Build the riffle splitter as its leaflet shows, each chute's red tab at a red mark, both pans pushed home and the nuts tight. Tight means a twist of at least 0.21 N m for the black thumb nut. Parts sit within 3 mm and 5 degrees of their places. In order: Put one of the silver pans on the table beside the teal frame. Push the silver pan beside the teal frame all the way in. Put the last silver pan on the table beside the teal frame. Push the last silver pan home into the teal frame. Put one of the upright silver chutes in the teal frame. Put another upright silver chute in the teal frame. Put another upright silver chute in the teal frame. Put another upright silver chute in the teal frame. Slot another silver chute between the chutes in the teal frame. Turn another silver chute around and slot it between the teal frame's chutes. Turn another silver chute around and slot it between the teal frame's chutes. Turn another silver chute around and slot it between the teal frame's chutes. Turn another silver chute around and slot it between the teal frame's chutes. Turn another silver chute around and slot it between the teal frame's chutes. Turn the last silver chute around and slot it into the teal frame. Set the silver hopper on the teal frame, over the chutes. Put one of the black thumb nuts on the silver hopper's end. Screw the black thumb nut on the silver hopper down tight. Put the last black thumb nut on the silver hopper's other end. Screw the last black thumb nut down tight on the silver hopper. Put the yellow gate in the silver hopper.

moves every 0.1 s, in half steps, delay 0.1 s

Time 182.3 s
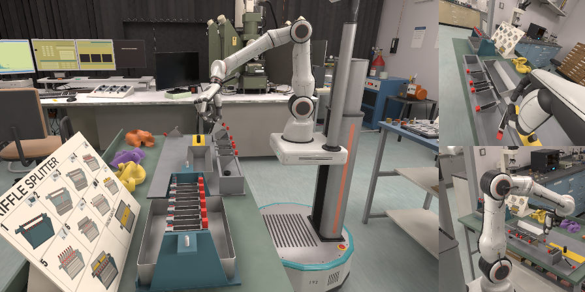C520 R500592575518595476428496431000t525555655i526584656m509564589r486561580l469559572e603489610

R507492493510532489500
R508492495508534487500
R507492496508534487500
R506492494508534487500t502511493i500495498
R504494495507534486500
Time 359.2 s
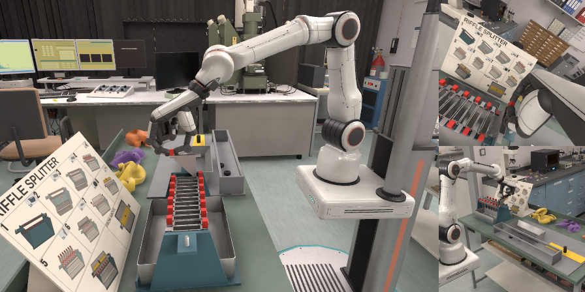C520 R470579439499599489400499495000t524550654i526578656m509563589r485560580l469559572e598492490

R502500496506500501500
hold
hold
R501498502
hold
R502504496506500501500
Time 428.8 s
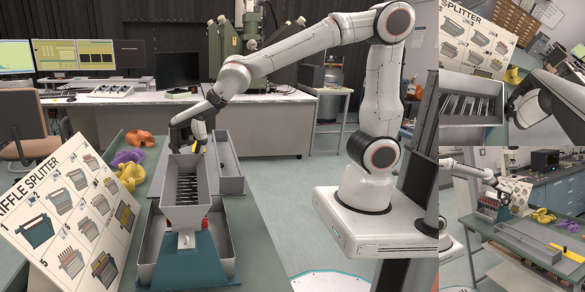C520 R481586449497600492405500532009t517546676i523588679m509564589r486561580l469559572e614489451

Rt501498500i500501499
Rt501498500i500501500
Rt502494500i499505500m500500503r500499502l500499502
Rt503494500i499506499m500497506r500497505l500499504
Ri499504499m500498511r500499504l500498504
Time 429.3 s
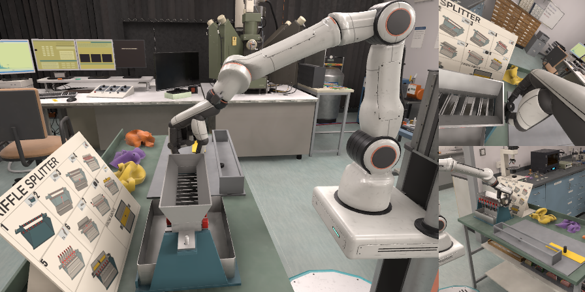C520 R481586449497600492406500533016t518541676i523593679m509564591r486560581l469558574e614489451

Rt502498501i499501500m500500507r500498509l501498508
R501494502m500500504
R501480502t501500500m499500503r500499507l501499506
R502466503500502500500t501499500i500501500
R503462508497506499500m500500503
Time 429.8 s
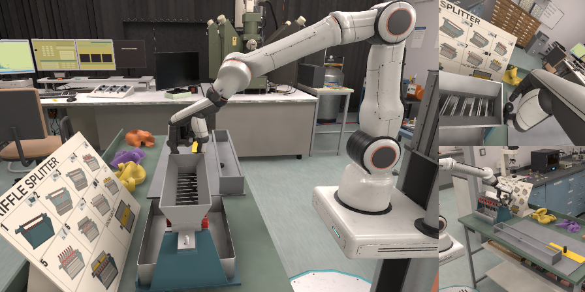C520 R481584449497600492406500533020t521538677i522596678m509562601r486557593l469555584e614489451

R503468512494510499500m500500503
R502484518491518497500m500500503
R502498522485526495500i499499500
R505508526481530493500
R506510527481532493500
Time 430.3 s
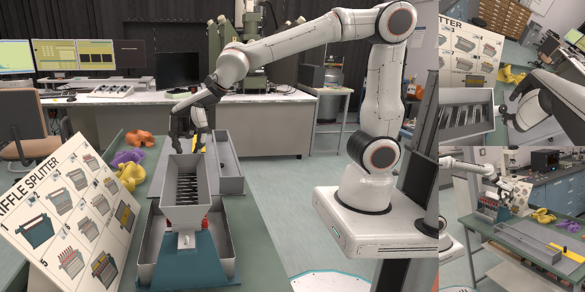C520 R482579453498599483412506548021t521537677i522597678m509561605r486557593l469555584e615489451

R506510527481532493500
R504510528482532495500
R506508527482530495500
R507508529482532495500
R507508529482532495500
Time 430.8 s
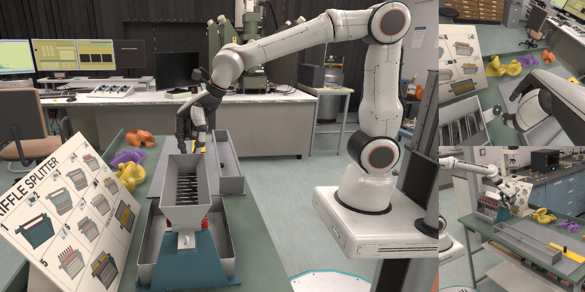C520 R483582459496594466431522569021t521537677i521597678m509561605r486557593l469555584e612489452

R506510527482532495500
R506508527484532494500
R507508526484532494500
R506508527484532494500
R506508527485532495500
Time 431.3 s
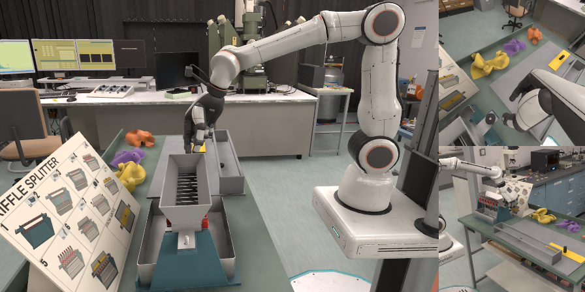C520 R484584466487587453457538582021t521537677i521597678m509561605r486557593l469555584e610490453

R509508528485532495500
R509508528484532494500
R509508528484532494500
R509506528485532495500
R509506528485532495500
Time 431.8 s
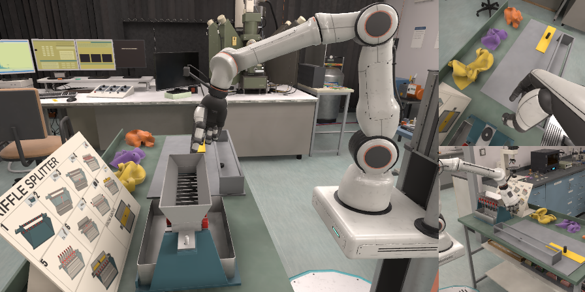C520 R485586473475580446485552584021t521537677i521597678m509561605r486557593l469555584e607490455

R509506528484532494500
R509506528484532494500
R510506527484532494500
R510508527486532493500
R510508527486532493500
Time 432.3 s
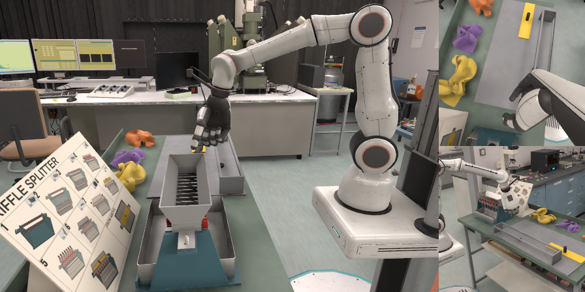C520 R486588481462573444514565575021t521537677i521597678m509561605r486557593l469555584e605491457

R510506527486532493500
R512506526487532494500
R513506527484534494500
R512506526484532494500
R512506526486532493500
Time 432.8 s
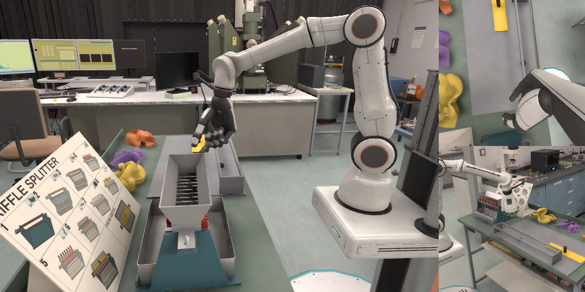C520 R488589488448568448540573556021t521537677i521597678m509561605r486557593l469555584e603491459

R512504523488530493500
R509502513492518495500
hold
hold
hold
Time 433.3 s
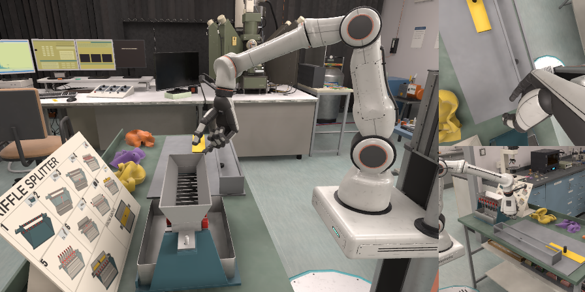C520 R490590492442567453551575542021t521537677i521597678m509561605r486557593l469555584e602492461

R508502512493514497500
R514504522487528494500
R515506526486532493500
R515506523486532493500
R515506523486532493500
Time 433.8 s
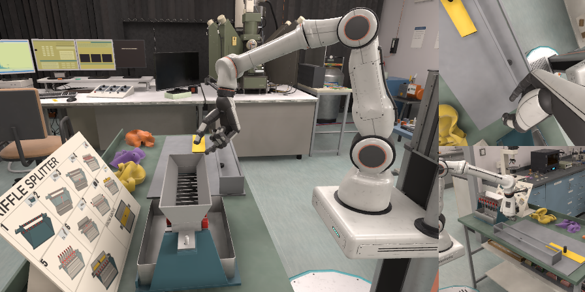C520 R492592497437565459561575525021t521537677i521597678m509561605r486557593l469555584e601492462

R517504522486534493500
R516504525485534491500
R517504522483532492500
R517504522485530491500
R519504521485532491500
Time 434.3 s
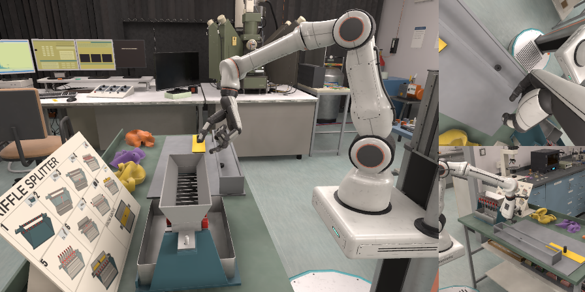C520 R496593504430565471570571493021t521537677i521597678m509561605r486557593l469555584e600493465

R519504521485532491500
R517504520485532491500
R519504519485532491500
R519502519485530491500
R519502519485530491500
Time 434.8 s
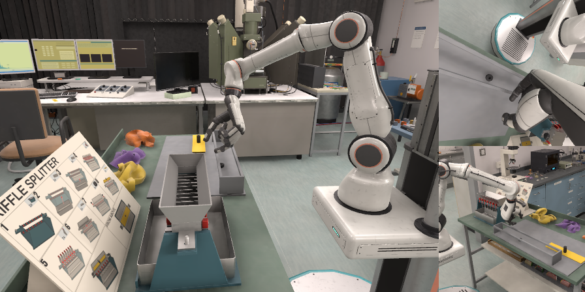C520 R501594510429568483568562461021t521537677i521597678m509561605r486557593l469555584e599494469

R518502517482532490500
R518502517482532490500
R520500516483530489500
R520500516483530489500
R520500516482530490500
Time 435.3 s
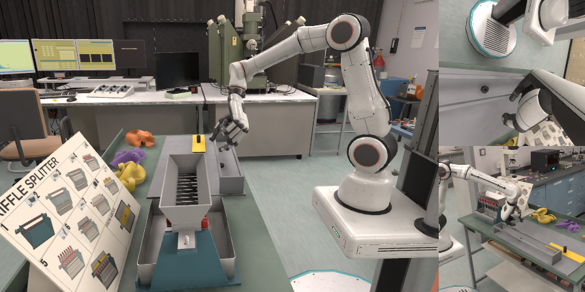C520 R506595516432573493558546433021t521537677i521597678m509561605r486557593l469555584e599495472

R520500516482530490500
R519498514483530489500
R520498513482530488500
R519496511482530490500
R518496512482530490500
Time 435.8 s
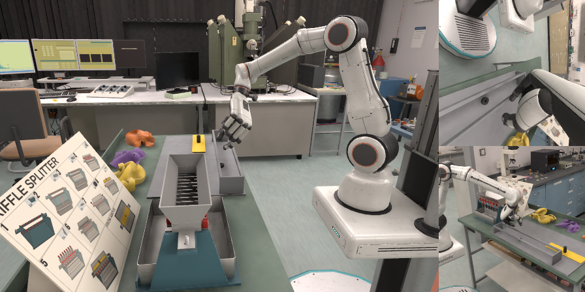C520 R511595520439579498538528412021t521537677i521597678m509561605r486557593l469555584e599496476

R518496512481528489500
R519494511479528490500
R519496511479528490500
R518498510481528489500
R513502508482524490500
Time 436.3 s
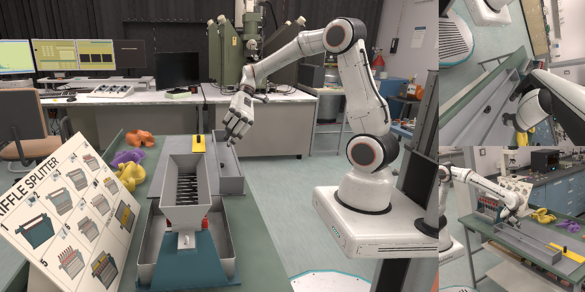C520 R517595524448585498514507401021t521537677i521597678m509561605r486557593l469555584e600497480

R510520505488516493500
R509540503495508496500
R506544501
R502536499
R502520499501500502500
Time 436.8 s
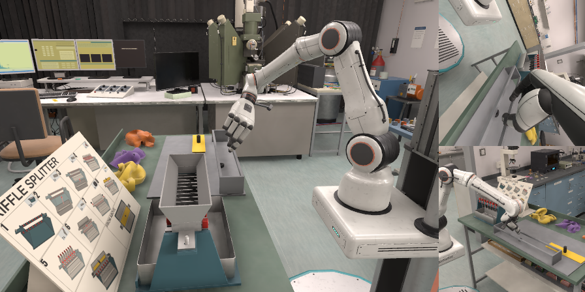C520 R519603525451587497503499400021t521537677i521597678m509561605r486557593l469555584e598499484

hold
hold
hold
R493512497
R486526497
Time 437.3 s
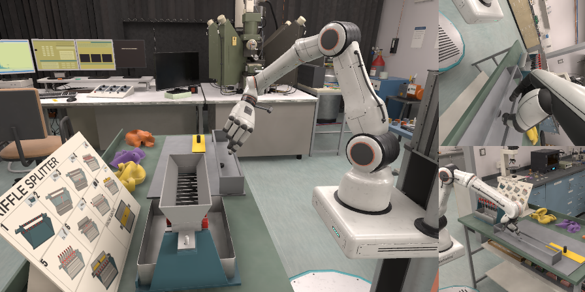C520 R519605525451587497503499400021t521537677i521597678m509561605r486557593l469555584e598499485

R482532498
R481532500
R483534499
R482534498503500501500
R482534498
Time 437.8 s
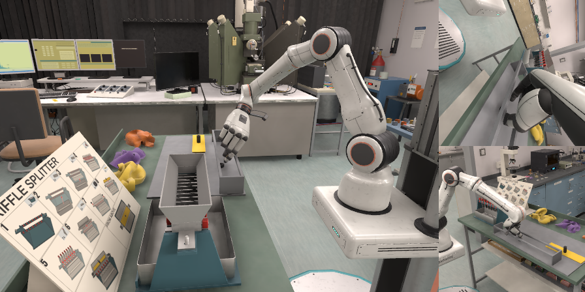C520 R514614525451587497503499400021t521537677i521597678m509561605r486557593l469555584e593502489

R482532498
R484530498500498500500
R486526497
R492514498
hold
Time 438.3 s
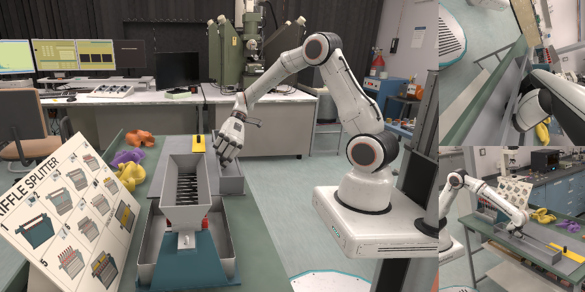C520 R509622525452588497504499400021t521537677i521597678m509561605r486557593l469555584e588506492

hold
R499504498t501499500
R499500498t501502500i500496499
Rt500505500i500494500
R499500498
Rt500505500i500495500
Rt501505500i501494500
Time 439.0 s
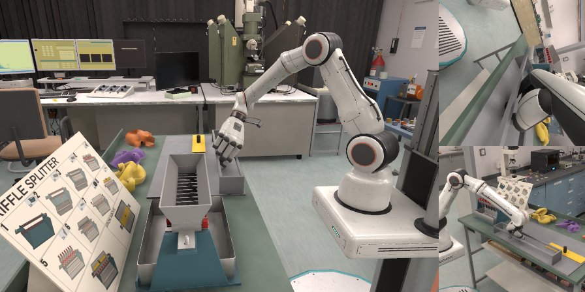C520 R509622524452587497504499400015t521540677i521592678m509561605r486557593l469555584e588506492

Ri501493500
Rt501505500i501493500
Rt500499500
Rt500504499i501492498
Rt501509497i502488496m500500496r500500496l501501497
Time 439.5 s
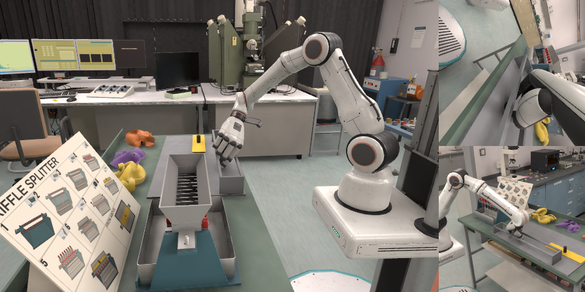C520 R509621524452587497504499400010t521544677i522589680m509562605r486557593l469555584e588506492

Rt501513496i502485495l501501496
Rm500500495r500500496
Ri502485496m500500495r500500496l501501496
Rt501512497r500501496
Rm500500496r500501496l501501497
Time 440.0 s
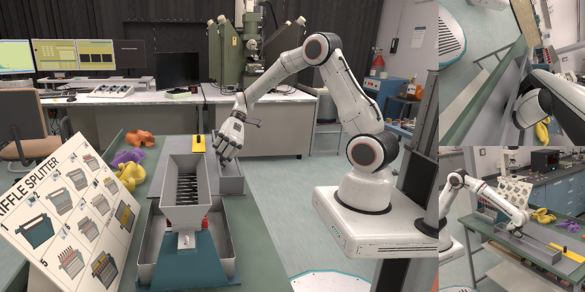C520 R509622524451587497504499400008t522545676i522587679m509562599r486558588l470557580e588506492

Rm500500496r500501496l500501497
R504494500
R509486499m500500496r500501496l500501497
R513474499t500510497i502488496m500500496l500501497
R519466500t500507499i501492498m500501496r499501497
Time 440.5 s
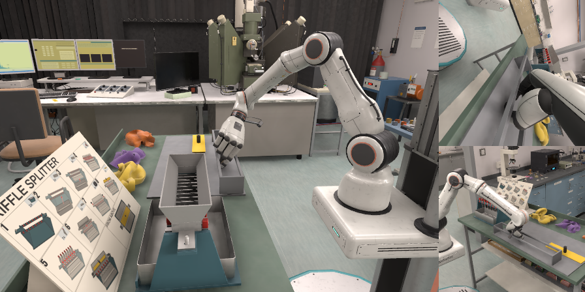C520 R510620524452587497504499400008t522545676i522587679m509562593r486559582l470558575e589506492

R522462500t500506499i501493498m500501499r499502499
R524460501t500508498r499501501l500500501
R523458502t500509498i501492498r500501501
R522458500t501511497i502490497m500500499r500501500l501500500
R521462499t501511497i502488496r500501499l501500499
